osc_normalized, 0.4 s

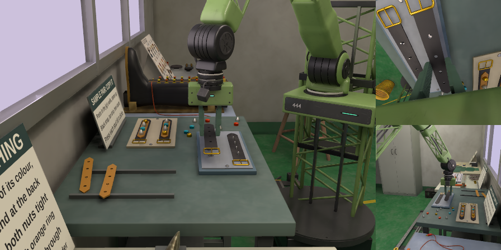R 837 -28 848, 0 0 -100, 62 -78 0, 30. Base. Camera 1618 528 1181, -74 -60 -30, -63 78 0

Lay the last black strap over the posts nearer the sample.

[0.002, 0.003, -0.097, 0.011, -0.008, 0.022, 0.49, 0.000, 0.000, 0.000]
